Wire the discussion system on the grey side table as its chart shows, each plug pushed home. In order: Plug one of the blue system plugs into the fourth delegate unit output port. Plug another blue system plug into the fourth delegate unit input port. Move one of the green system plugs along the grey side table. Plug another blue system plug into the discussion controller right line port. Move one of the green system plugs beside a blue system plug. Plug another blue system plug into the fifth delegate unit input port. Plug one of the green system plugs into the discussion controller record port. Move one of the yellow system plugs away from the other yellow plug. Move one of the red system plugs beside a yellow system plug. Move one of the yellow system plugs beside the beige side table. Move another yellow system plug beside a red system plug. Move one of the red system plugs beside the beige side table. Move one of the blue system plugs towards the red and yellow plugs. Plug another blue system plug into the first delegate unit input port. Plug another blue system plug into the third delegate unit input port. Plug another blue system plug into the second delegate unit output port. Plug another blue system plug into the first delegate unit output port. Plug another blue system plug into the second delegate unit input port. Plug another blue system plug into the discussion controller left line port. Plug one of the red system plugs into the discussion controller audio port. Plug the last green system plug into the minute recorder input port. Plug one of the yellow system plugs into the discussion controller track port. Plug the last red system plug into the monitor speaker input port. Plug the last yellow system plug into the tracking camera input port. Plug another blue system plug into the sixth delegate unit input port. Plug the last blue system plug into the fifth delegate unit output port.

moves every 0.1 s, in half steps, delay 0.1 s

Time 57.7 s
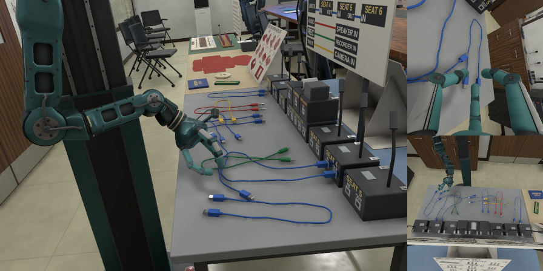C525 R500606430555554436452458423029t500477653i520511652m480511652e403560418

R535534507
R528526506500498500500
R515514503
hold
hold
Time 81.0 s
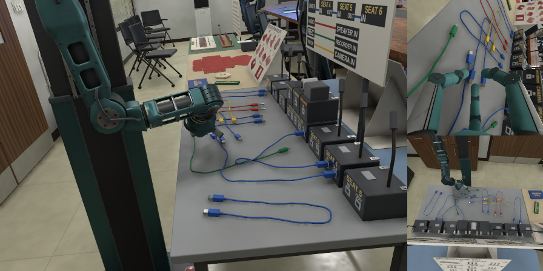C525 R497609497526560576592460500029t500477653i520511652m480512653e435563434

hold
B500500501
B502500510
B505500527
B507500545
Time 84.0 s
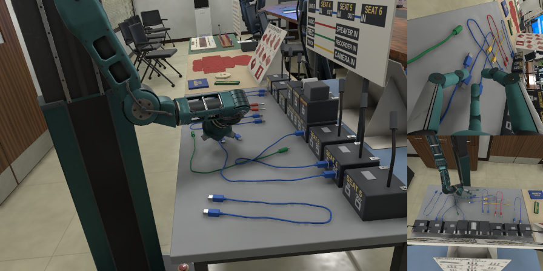C525 R503612501503554584587458525027t500478653i519511652m481511653e455560436

R493502522500484500500
R492504524500482500500
R493504526500478500500
R492506524498476501500
R493510522498476501500
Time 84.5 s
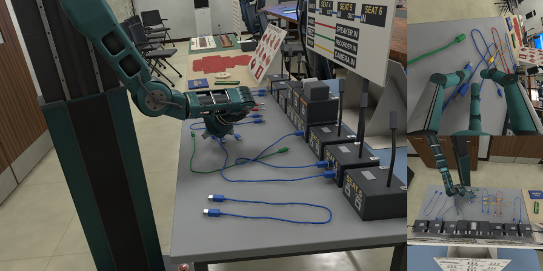C525 R500613508488554583582458540024t500479653i518510652m482510653e462557440

R496512518500478500500
R497510515500480500500
R497510511500484500500
R497516511500490500500
R497522511
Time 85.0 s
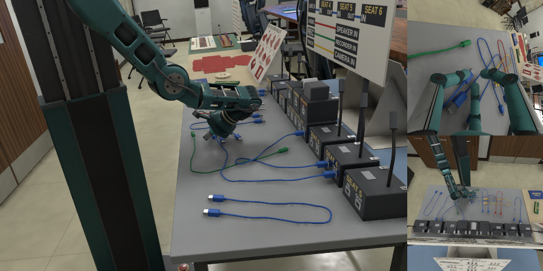C525 R499617512473554580573458554024t500479653i518510652m482510653e473550448

R499520507
R499514503t500503500i498499500m503498500
R500510500t500506500i496498500m505497500
R500508500i496498500m499500500
R501504502498498501500t500501500i496497500m498501500
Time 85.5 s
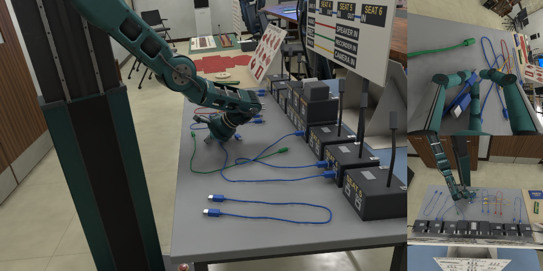C525 R498621513472554579573458554018t500483653i515509652m485508653e478546452

R501504502t500507497i494496497m507496497
Rt500517491i482489488m521488488
R500504500t500527484i472484478m531482478
Rt500528482i476486479m533481474
Ri483490486m532482475
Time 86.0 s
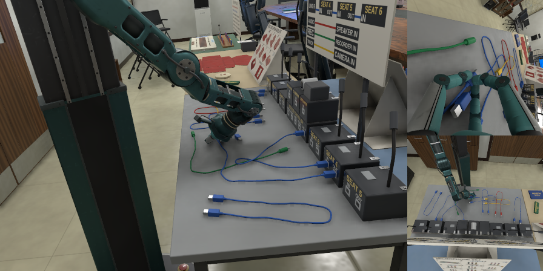C525 R499621514471554579572458555004t500485652i501501645m487507651e481543453

Rt500527483i484491487m531482476
Rt500526484i485491488
R499500498
R503486496500504500500
R509470491500506500500i486492489m530483477
R526458477503514501500
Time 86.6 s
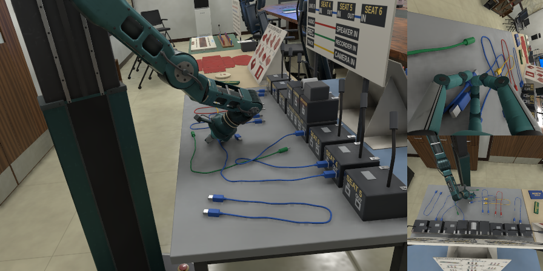C525 R499620513472554579573458554003t500485652i500500644m487507651e478546451

R543454462505524502500t500525485i487492490m530483478
R552460448507532501500m529483478
R557468441507536501500i487493490
R556476435504536500500t500524486i490494493m529483479
R553484432504536500500i491495493m528484479
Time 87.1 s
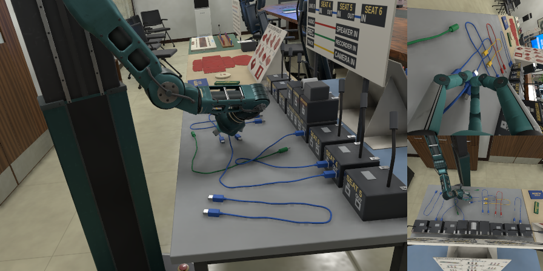C525 R511609502491551585584457534005t500485652i498499643m487508652e471553440

R548492428504538500500t500521488i494496495m526485482
R546494424503538501500t500519490i497498498m523487485
R543496421502538499500t500517492i499500500m520488488
R542498420502538499500
R540500421500538500500m520488487
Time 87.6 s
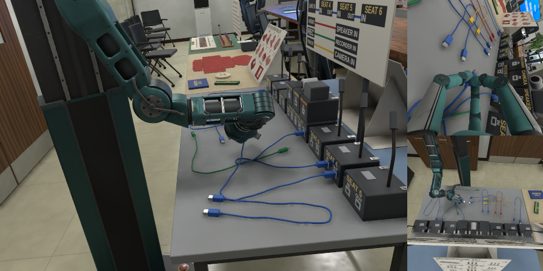C525 R526606482522549584590457502005t500485652i499499643m487508652e464557429

R541500422500538500500t500516492i499500500m519488488
R540498421500538500500m519488488
R538500422500538500500t500515492i501501501m518489489
R538500422502538499500m517489489
R538500422501538497500m517489490
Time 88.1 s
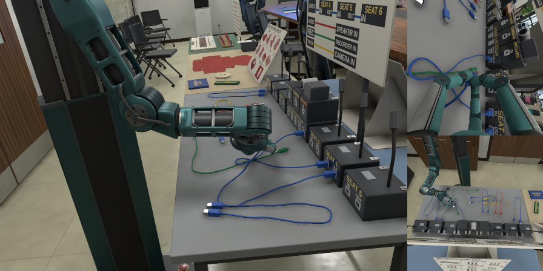C525 R538606459550549571585457470005t500485653i499499644m487508652e459559423

R536500422499538498500t500514493m517489490
R536500422500538500500i499500499m517489489
R537502424500538500500t500515492m518489489
R537504424500538500500
R535508428501538497500i499499499m519488488
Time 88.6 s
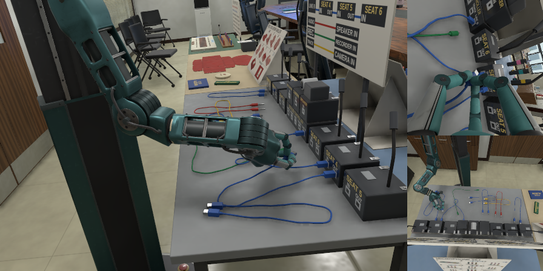C525 R549606437573548549568456441004t500485653i499500644m487508652e457559419

R535510428501538497500t500516491i498499498m520488487
R533518433500538500500t500518491i497498498m521487486
R535524437498538501500t500518490i496498497m522486485
R532528445498534501500t500519489i495497497m523486484
R528528454500530500500m523486484
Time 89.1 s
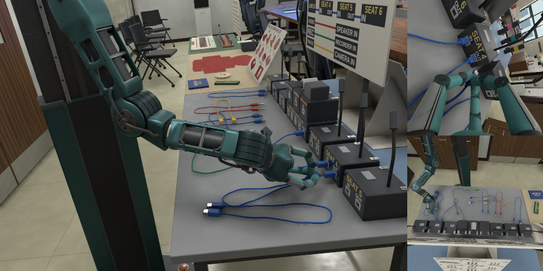C525 R559610417586547521543456421005t500485653i499499643m487508652e458559416

R520526465500526500500i496498497m523486484
R516518474498520501500m523486484
R509510486498512501500
Rt500516491i499499499m520487487
R499500503500500500500t500517491m520487487
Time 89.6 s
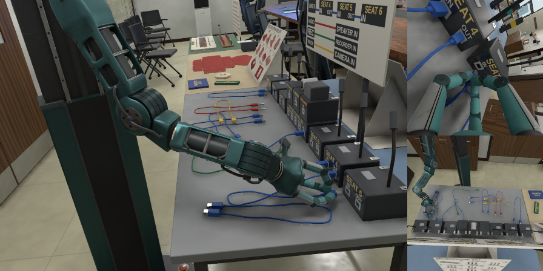C525 R565616408588547502526456414004t500485652i499499643m487508652e461557415

Ri498499499m521487486
Ri497499499m521487486
Rt500518490i497499498m522486485
R503500501500498500500i497498498m522486485
R513496502498496501500m522486485
R517496502i497499498m522486485
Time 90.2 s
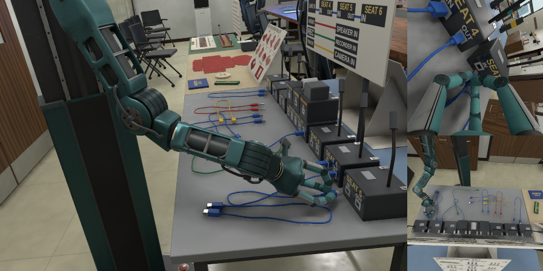C525 R565616408588547503527456414005t500485652i499499644m487508652e462557415

R514498502501498502500
R509500500
R507498501
R507498501
R509500500
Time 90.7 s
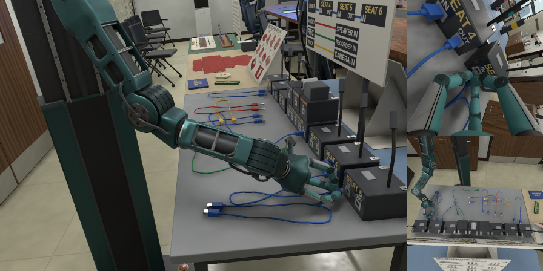C525 R568615409588548504528456415005t500485652i499499644m487508652e465556414

R509500500
R509500500
R513500500t500520488i495498497m525485482
R516498501i495498497m525484482
R518498500t500521488i495498497m526484481
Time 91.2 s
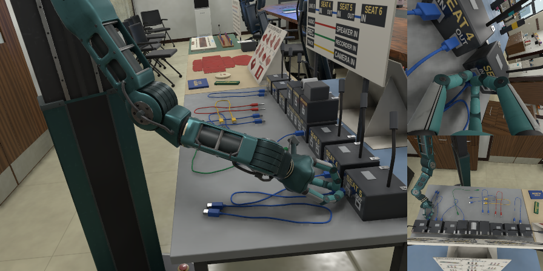C525 R570615409587548504528456415005t500485652i499499643m487508652e468554413

R518500500t500522487i494497496m527483480
R521498501498500501500t500523487i493497496m528483479
R524498499498500505500i493497496m528483479
R525500500500500500500t499523486i493497495m528483478
R519502501501500488500i492497495m528483478
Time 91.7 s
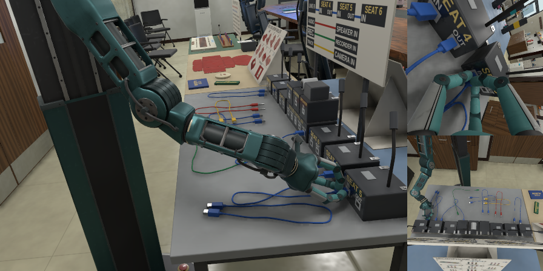C525 R572615409586551504529457415004t500485652i498499643m487508652e471553413

R514502502500500487500i491495494m528484480
R516502501499500498500t500525485i489494492m529483478
R513500502500500504500i488493491m530483477
R504500503
R498500501
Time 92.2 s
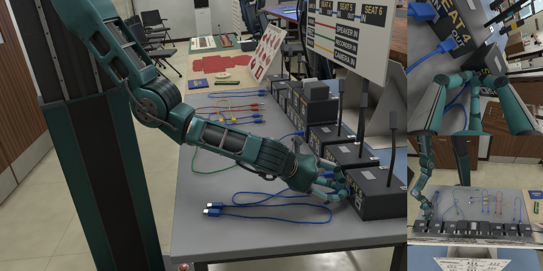C525 R572615409588548504528456415004t500485652i498499643m487508651e471553413

hold
hold
Rt500519490i491495493m523487485
Rt500507497i497498498m508495496
Rt500499500i501500500m499500500
Rt500499500i501501500
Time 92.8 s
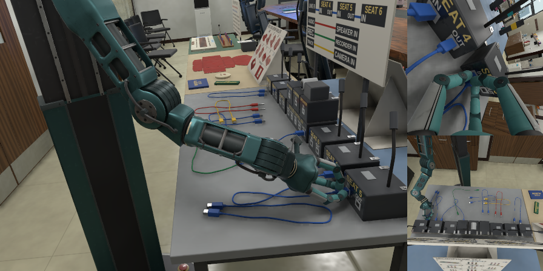C525 R572615409588548504528456415006t500484652i498499643m486508652e470553413

Rt500499499i502501500m499500499
Rt500498499i503502500m499501499
Rt500498500i503502501
Rt500498500m499501500
Rt500499500
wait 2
R490486498t500497500i509505503m497502500
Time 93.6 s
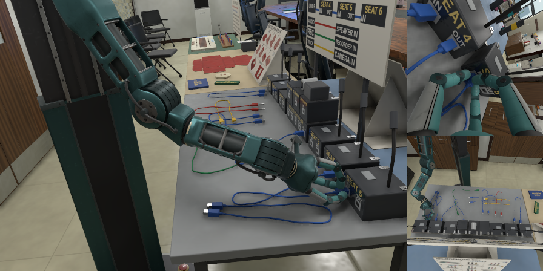C525 R572615409588548504528456415011t500481652i502501644m483510652e470553413

R477470499i513507506
R463458506498498501500t500497501i514508507m498501501
R452454516498494501500i510506505m499501501
R442462537500486500500
R436474558500478500500i503502501
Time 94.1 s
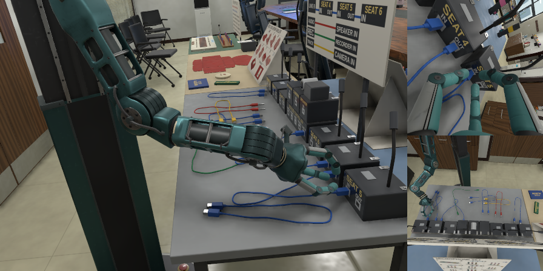C525 R564607410587549506530456416026t500477653i516509651m480511652e459558416

R434486573498472501500i502501501
R436494576498468501500
R438498580500468500500
R438500580500470500500
R438500580498468501500
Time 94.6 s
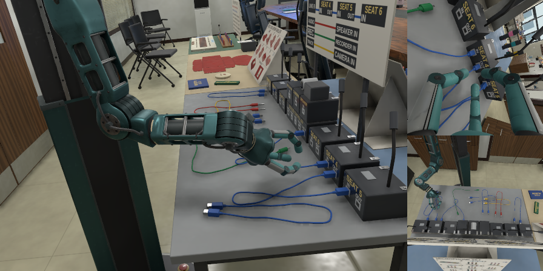C525 R546603430583550527551455426029t500477653i519511652m480512653e445562423

R437502578499468503500
R439502577499468503500
R440502579499468503500
R438504580501468502500
R438504580501468502500
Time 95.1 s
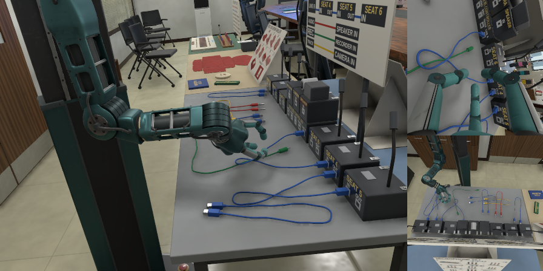C525 R529603452570552549571455445029t500477653i519511652m480512653e436564427

R439502577500468500500
R439502577498468501500
R437502578499468503500
R437502578501466502500
R437502578501466502500
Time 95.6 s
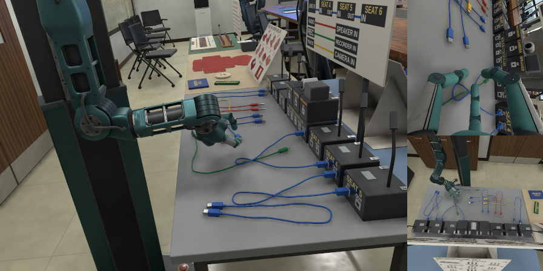C525 R511604475552553567584456469029t500477653i519511652m480512653e430564427

R437502578499466503500
R437502578499466503500
R438500575501468502500
R442500571501470502500
R449500563500474500500
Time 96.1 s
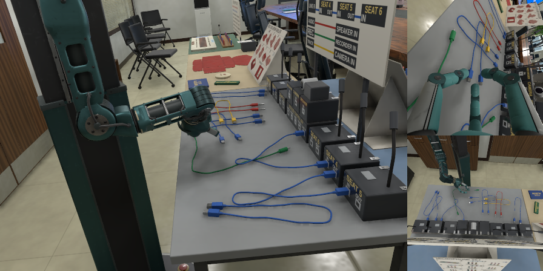C525 R492605497528554579590457497029t500477653i519511652m480512653e430564427

R459500551500478500500
R470500538501484502500
R483500520501490502500
hold
hold
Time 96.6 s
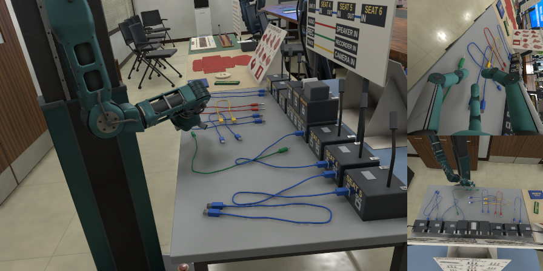C525 R482605509514555583590458513029t500477653i519511652m480512653e433564429

hold
R500504500
R500518500e500518500
R500532500e500534500
R500534500e500540500
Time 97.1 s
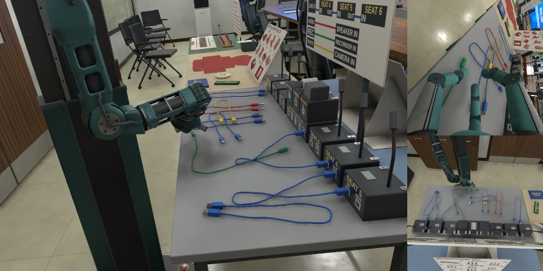C525 R482608509513555583590458513029t500477653i519511652m480512653e434565429

R500526500e500530500
hold
R500502500
hold
hold
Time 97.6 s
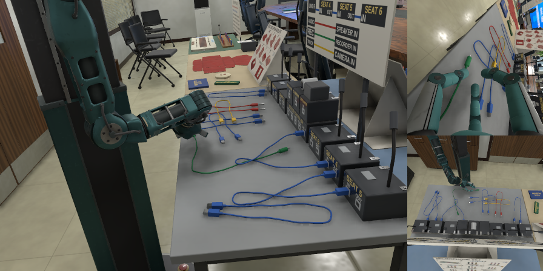C525 R482612509513554583590458513029t500477653i519511652m480512653e434571429

hold
R500500509500494500500
R498500517500488500500
R498502522500484500500
R497504524500482500500
R497506524498480501500
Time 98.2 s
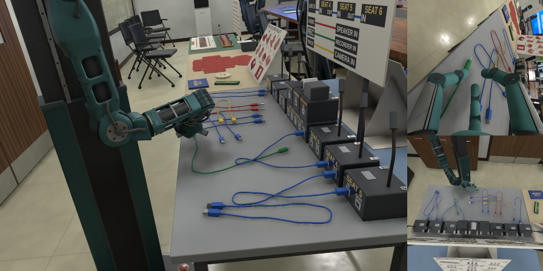C525 R481613512507554584588458520029t500477653i519511652m480512653e437571431

R498508526500478500500
R499510523500476500500
R499512519500478500500
R500512513500482500500
R499512512500484500500
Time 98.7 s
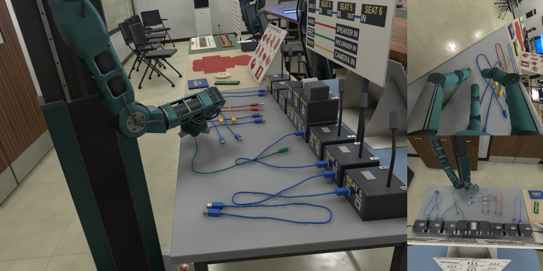C525 R480615519490554583583458538029t500477653i519511652m480512653e447569439

R498518510498490501500
R498522510t500503500i498499500m502499500
R499520507t500504499i497498499m504498499
R497516504t500502500i499499500m502499500
R498510501
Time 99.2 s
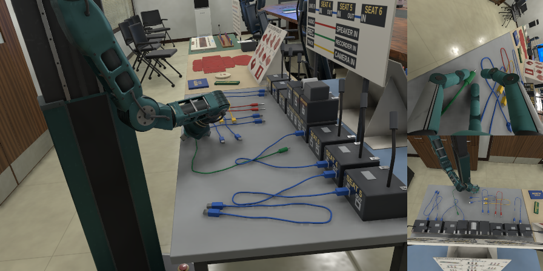C525 R479620521483555582580459544025t500479653i518510652m482511652e452567443

R500508500
hold
Rt500501500i498499500m501499500
R500508500t500504500i496498500m503498500
hold
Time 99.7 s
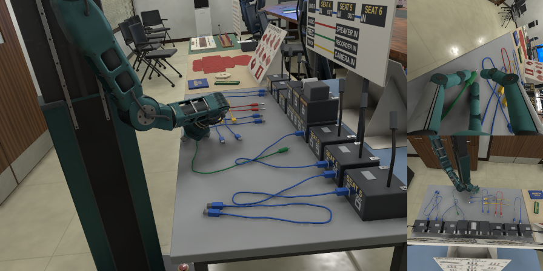C525 R479621521483554582579458544021t500482652i518510652m484509652e452567443

Rt500498501i496498500m498501501
Ri496498500
Rt500502499i497498498m503498499
Rt500505499i495497497m506497498
hold
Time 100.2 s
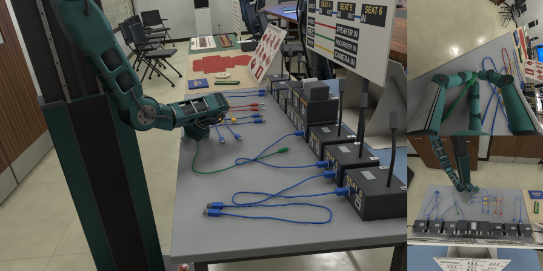C525 R479621522483554582579458544014t500484652i512507652m486508651e452567443

hold
Rt500504498
hold
Rt500505498i498499499m507496497
R499504498500500500500t500509496i494496496m511493494
Rt500509495i493496495m512493493
R501498493498504501500t500510495i494497497m513492493
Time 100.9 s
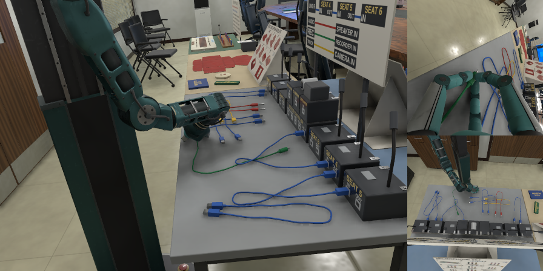C525 R479621521483554582579458544007t500486652i506504648m487507651e452567443

R502492486498510501500
R505484479500518500500t500508496i500500501m511494494
R507478474500522500500t500507497i502501501m509495495
R510474468500526500500
R514472461500530500500
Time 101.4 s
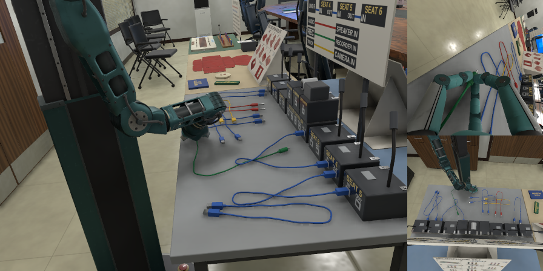C525 R481618517493555583584458535005t500486652i504502647m487507652e446569438

R518470457502534499500i499500500
R520468451502536499500t500506497i500500501m508495496
R524468447500538500500t500508496i499499499m509494495
R529472444500538500500t500509496i498499498m511494494
R537474438502538499500t500510495i497498497m512493493
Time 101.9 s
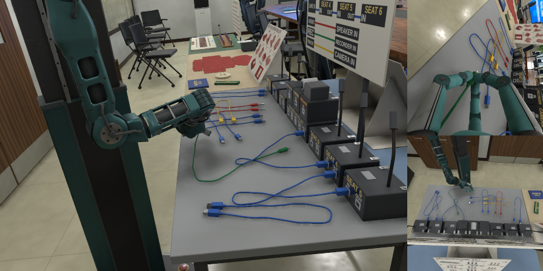C525 R487610505520555581591458506006t500486652i505503648m487507652e433571428

R544476432502538499500i497498498m513492493
R550478431500538500500
R556480435500538500500i498499499
R561486452500538500500t500510495
R564492471500540500500
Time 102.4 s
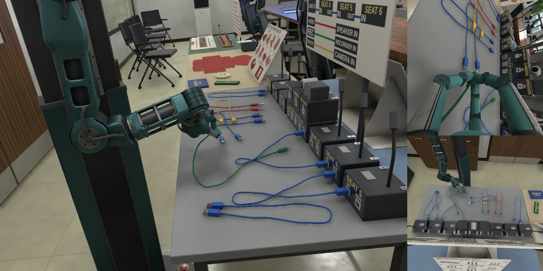C525 R500603486547555569587458473005t500486652i503502646m487507652e425571426

R565496495499540498500t500509496i500500501m511493494
R566500518499538498500t500507497i502501502m509494495
R569502534500538500500t500508497i501500501m510494495
R572504544500538500500t500509496i499499499m511493494
R578506554500538500500t500511495i496498498m513492493
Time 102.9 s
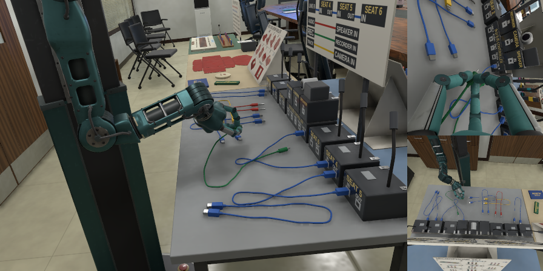C525 R519602486569555547572458444006t500486652i504502648m487507652e430571427

R583508560500538500500
R585514564500536500500m513492492
R584522567500532500500i498499498m513492492
R580528567500528500500
R574532563500526500500
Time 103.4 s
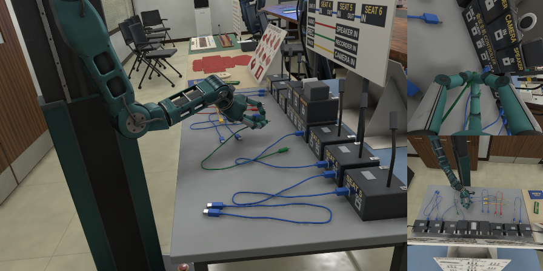C525 R543606501581555520548458423005t500486652i503502647m487507652e449569439

R564534557500522500500
R554530548500516500500
R543524539500512500500
R532520531500508500500
R517512516
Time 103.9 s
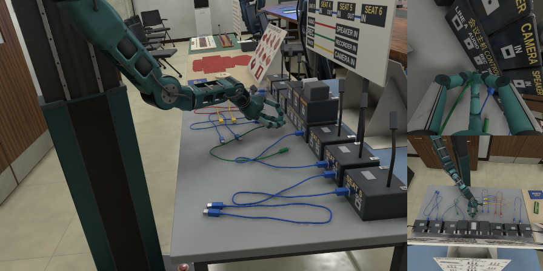C525 R560614514584555504531458415005t500486652i503502647m487507652e468558457

R505502504500500500500
Rt500509496i501501501m511493494
Rt500507496i503502502m509494495
Rm509494495
Rt500506497m507495496
